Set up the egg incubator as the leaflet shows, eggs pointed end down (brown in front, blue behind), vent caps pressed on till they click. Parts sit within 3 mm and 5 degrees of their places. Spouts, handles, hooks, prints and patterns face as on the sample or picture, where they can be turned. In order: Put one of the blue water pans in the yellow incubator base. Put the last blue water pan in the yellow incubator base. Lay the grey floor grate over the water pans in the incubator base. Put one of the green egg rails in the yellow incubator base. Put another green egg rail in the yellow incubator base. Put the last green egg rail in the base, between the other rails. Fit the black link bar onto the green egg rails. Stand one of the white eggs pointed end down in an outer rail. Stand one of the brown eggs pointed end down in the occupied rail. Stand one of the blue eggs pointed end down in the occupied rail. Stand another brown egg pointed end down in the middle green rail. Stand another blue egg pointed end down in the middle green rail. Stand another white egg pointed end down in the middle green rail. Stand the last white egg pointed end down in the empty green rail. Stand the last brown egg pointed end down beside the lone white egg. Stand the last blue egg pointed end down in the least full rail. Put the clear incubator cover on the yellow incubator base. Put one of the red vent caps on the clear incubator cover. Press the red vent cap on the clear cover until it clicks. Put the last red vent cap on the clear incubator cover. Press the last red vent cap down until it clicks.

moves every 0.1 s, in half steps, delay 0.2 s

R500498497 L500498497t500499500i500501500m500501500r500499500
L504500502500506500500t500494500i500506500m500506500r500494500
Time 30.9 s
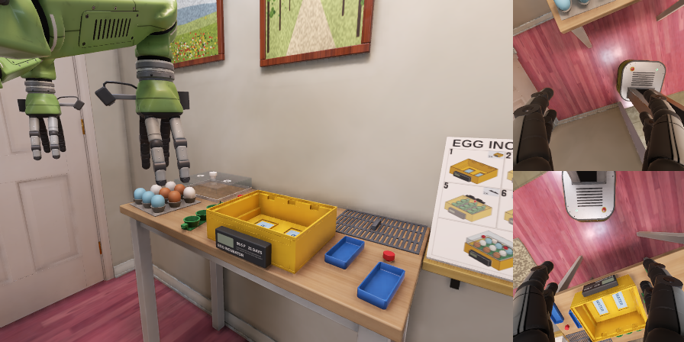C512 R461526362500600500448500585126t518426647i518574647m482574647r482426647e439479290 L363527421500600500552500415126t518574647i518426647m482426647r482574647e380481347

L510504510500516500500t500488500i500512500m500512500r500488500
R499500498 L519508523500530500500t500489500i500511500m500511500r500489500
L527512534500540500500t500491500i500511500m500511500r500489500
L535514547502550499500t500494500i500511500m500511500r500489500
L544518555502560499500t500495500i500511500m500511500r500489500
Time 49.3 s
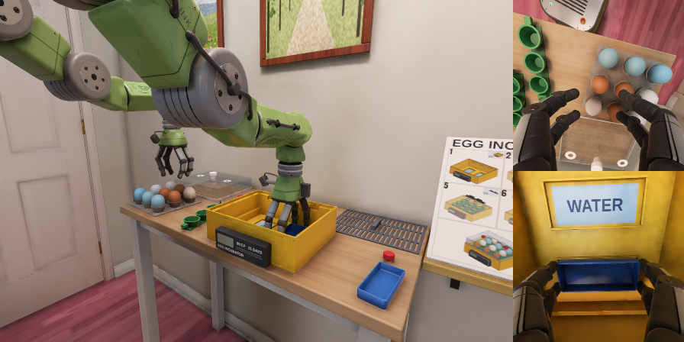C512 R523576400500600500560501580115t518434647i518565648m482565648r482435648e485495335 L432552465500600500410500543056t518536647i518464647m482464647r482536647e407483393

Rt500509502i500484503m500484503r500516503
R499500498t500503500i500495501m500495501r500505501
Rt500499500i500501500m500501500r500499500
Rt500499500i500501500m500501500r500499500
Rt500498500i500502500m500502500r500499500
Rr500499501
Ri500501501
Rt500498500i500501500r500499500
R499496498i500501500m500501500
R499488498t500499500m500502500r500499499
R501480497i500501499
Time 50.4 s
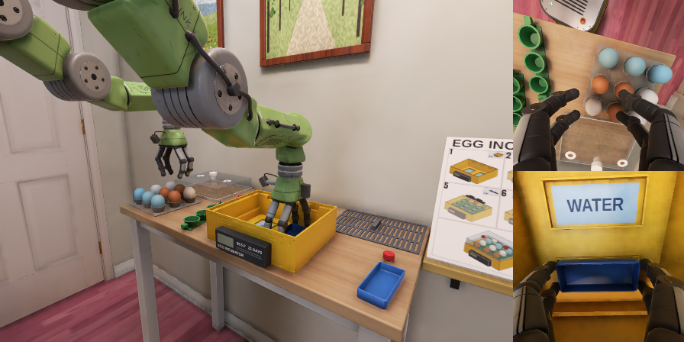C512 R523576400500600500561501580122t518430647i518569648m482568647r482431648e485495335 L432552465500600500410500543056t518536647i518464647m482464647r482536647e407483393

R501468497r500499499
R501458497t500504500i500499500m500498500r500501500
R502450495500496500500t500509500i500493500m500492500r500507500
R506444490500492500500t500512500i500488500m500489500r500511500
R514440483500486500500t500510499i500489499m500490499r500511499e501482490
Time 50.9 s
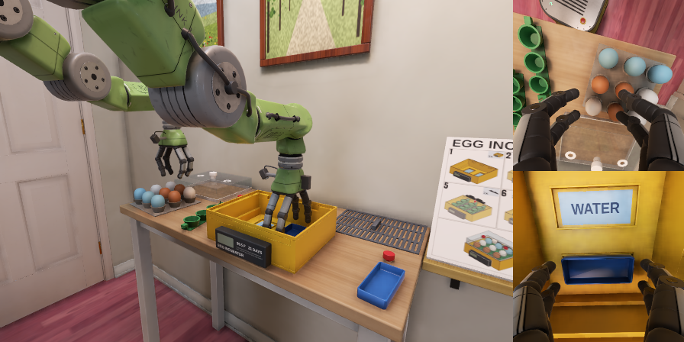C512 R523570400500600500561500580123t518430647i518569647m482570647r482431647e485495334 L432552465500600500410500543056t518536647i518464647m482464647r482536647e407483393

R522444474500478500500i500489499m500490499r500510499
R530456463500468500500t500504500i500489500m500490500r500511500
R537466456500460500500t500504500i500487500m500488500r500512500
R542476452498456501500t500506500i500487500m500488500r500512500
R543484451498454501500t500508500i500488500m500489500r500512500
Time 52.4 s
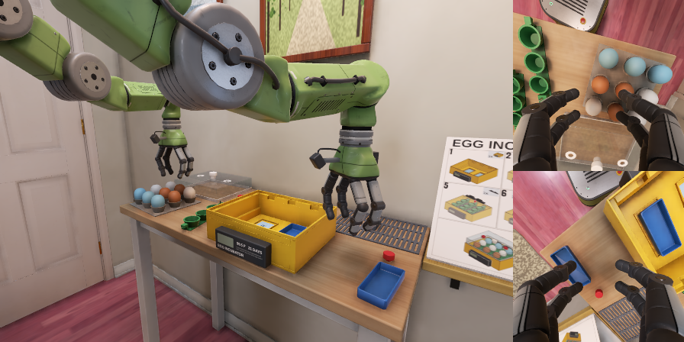C512 R550555369499600501464499593054t518462646i518532646m482533646r482467646e490489321 L432552465500600500410500543056t518536647i518464647m482464647r482536647e407483393

R534532458500460500500
R530538463499466498500
R522542474499476498500
R515540482499484498500
R506534490500490500500
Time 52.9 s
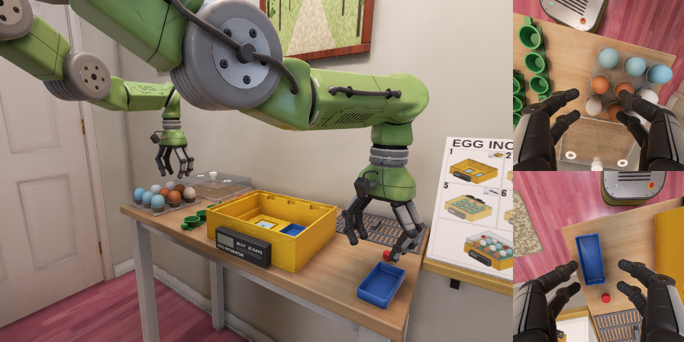C512 R560562358499600500432499574057t518463646i518537647m482536646r482463646e495490319 L432551465500600500410500543056t518536647i518464647m482464647r482536647e407483393

R501526493
R501514497
R499504498
hold
hold
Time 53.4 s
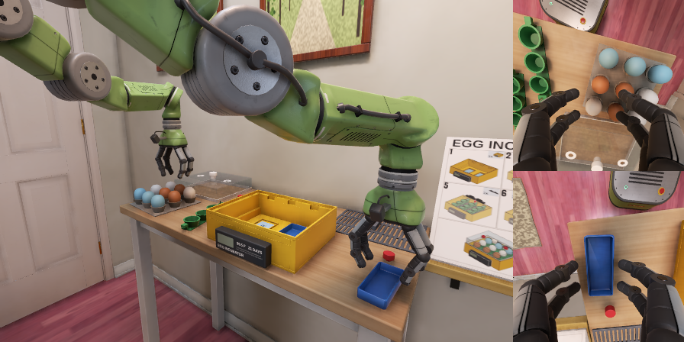C512 R563570356499600500426499568057t518463646i518537647m482536646r482463646e497491319 L432552465500600500410500543056t518536647i518464647m482464647r482536647e407483393

R496510500
R495522503501500497500
R497528502
R498526501
R497520499
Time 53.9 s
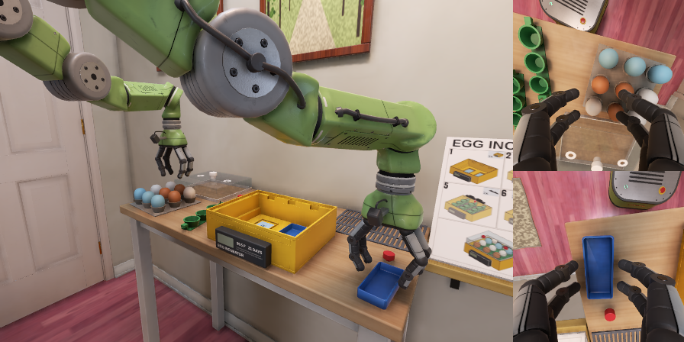C512 R562573356500600500426500568057t518463646i518537647m482536646r482463646e497492319 L432551465500600500410500543056t518536647i518464647m482464647r482536647e407483393

R498516497
R499506498
R499502498
hold
Rt500503500i500497500m500497500r500502500
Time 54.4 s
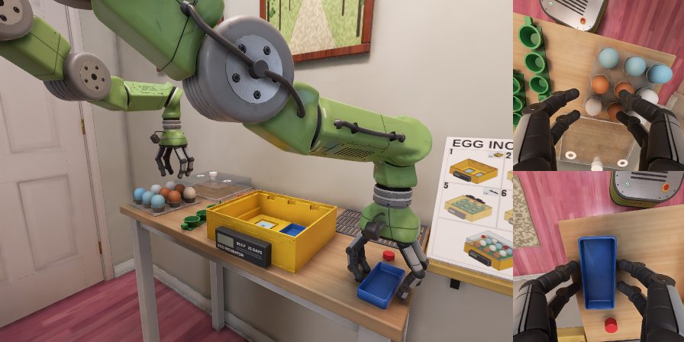C512 R562578356500600500426500568057t518463646i518537647m482536646r482463646e497493320 L432552465500600500410500543056t518536647i518464647m482464647r482536647e407483393

Rt500508500i500492500m500492500r500508500
Rt500512500i500488500m500488500r500512500
Rt500510500i500489500m500489500r500511500
Rt500503499i500494498m500494499r500505499
Rt500508497i500486496m500486496r500512497
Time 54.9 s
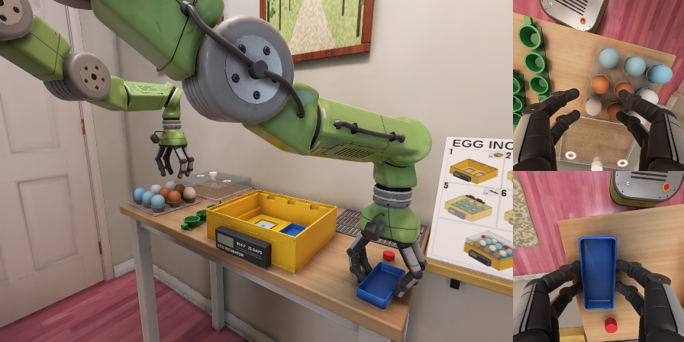C512 R562578356500600500426500568046t518469647i518532647m482531647r482469647e497493320 L432552465500600500410500543056t518536647i518464647m482464647r482536647e407483393

R499496498t500513495i500479493m500479493r500519494
R498478501t500514496i500481494m500481494
R495456503
R484434513500498500500e486482499
R469420526
R450424546
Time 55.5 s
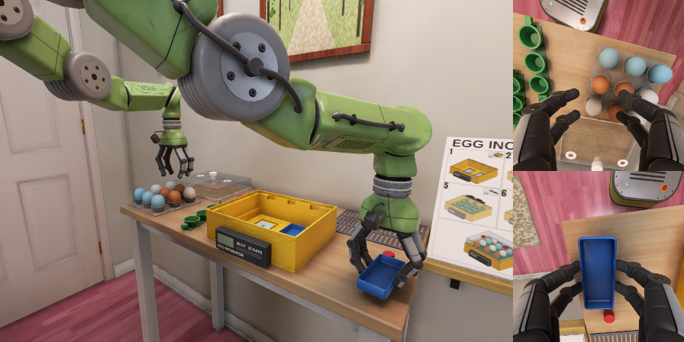C512 R561572357500600500426500568044t518469646i518530646m482530646r482469646e496492319 L432552465500600500410500543056t518536647i518464647m482464647r482536647e407483393

R434436562499498503500
R426452573499496503500
R422464578501496502500
R418476578500496500500
R418484578500496500500
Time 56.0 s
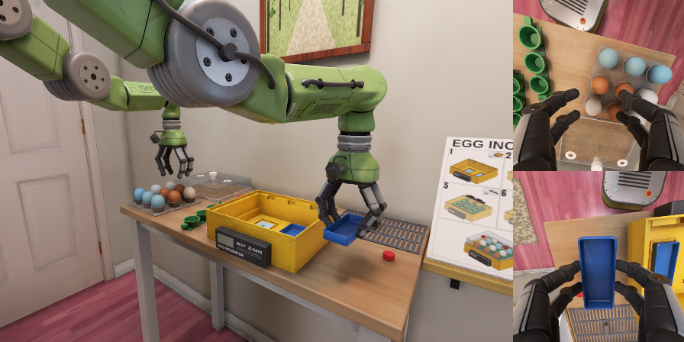C512 R547556371500600500425500566044t518469646i518530646m482530646r482469646e489489321 L432551465500600500410500543056t518536647i518464647m482464647r482536647e407483393

R418488578501496502500
R418492578501496502500
R419498580501496502500
R417506581501496502500
R420516579503496501500e488492544
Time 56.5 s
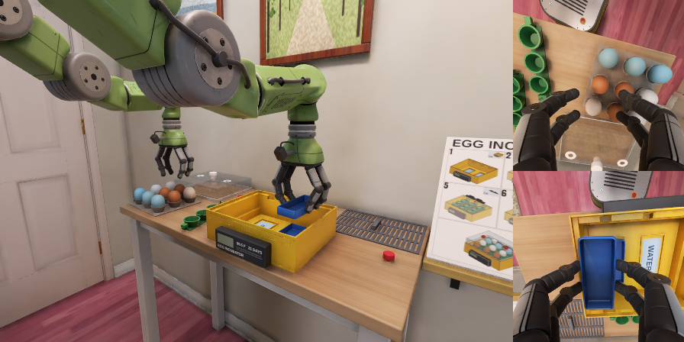C512 R525552392501600499422501563044t518469646i518530646m482530646r482469646e483488327 L432552465500600500410500543056t518536647i518464647m482464647r482536647e407483393

R423528575503496501500
R430546564
R444560552501498502500
R466564530
R484556513503498501500
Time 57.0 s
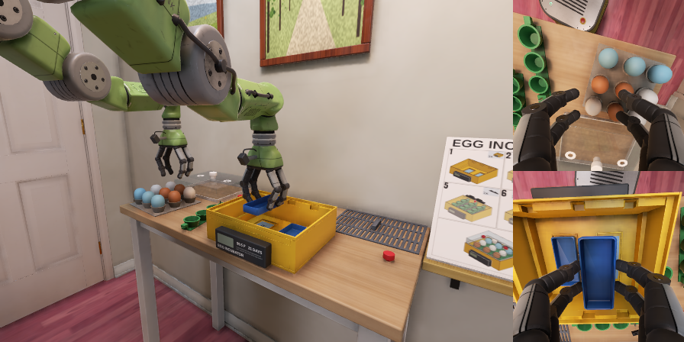C512 R506560412500600499421501561044t518469646i518530646m482530646r482469646e480488339 L432552465500600500410500543056t518536647i518464647m482464647r482536647e407483393

R497534502
hold
hold
hold
hold
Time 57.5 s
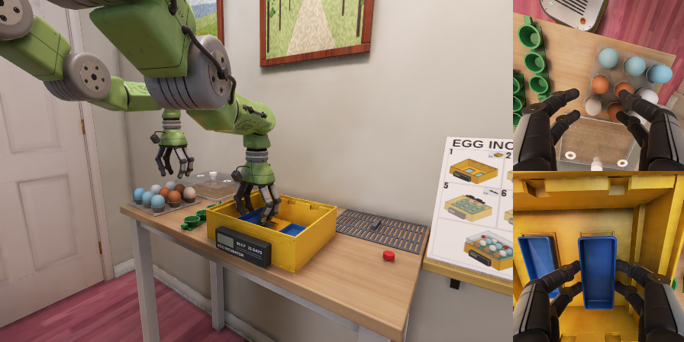C512 R503570415500600500420500560044t518469646i518530646m482530646r482469646e479489344 L432552465500600500410500543056t518536647i518464647m482464647r482536647e407483392

hold
R498516497
R498530497
R498532497
R500524496
R500512496
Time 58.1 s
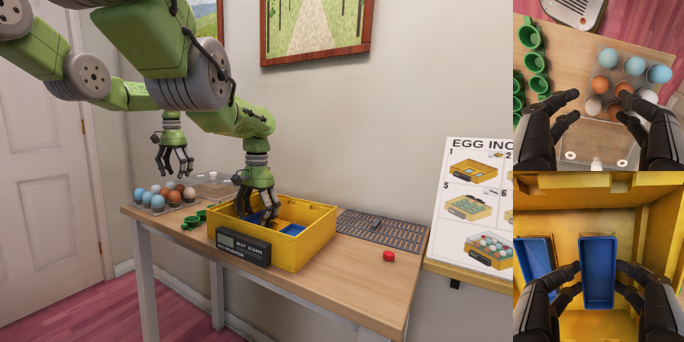C512 R502573415500600500420500560044t518469646i518530646m482530646r482469646e480490344 L432552466500600500410500543056t518536647i518464647m482464647r482536647e407483393

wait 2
Rt500507499i500491498m500490498r500510498
Rt500501500i500499500m500499500r500501500
Rt500499500i500501500m500501500r500499500
Rt500498500i500501500m500501500r500498500
Rt500498500i500502500m500502500r500498500
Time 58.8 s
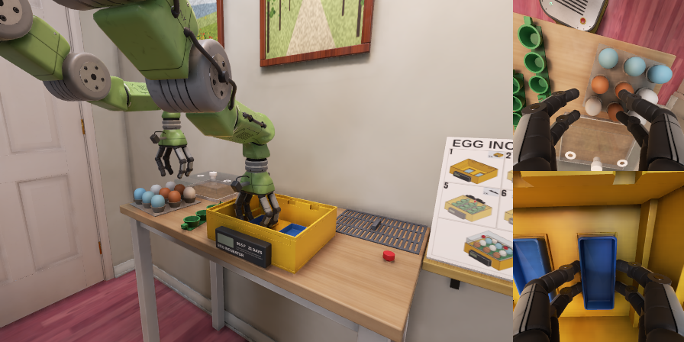C512 R502576415500600500420500560046t518469646i518531646m482531646r482469646e480490345 L432552465500600500410500543056t518536647i518464647m482464647r482536647e407483393

Rt500497500i500502500m500502500r500498500
Rm500502500r500498500
Rt500499500i500502500m500502500
R499492498
R499482498
R499470498t500499500m500501500
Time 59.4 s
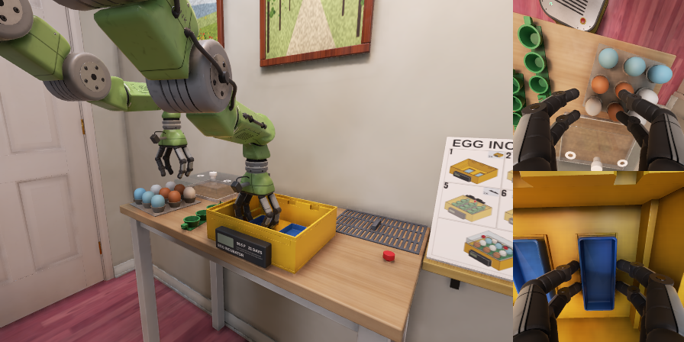C512 R502576415500600500420500560053t518465646i518534646m482534646r482465646e480490345 L432552465500600500410500543056t518536647i518464647m482464647r482536647e407483393

R501460497
R504448495
R509440491
R518440483500504500500t500505500i500495500m500495500r500505500
R532448471500508500500t500511500i500489500m500489500r500511500
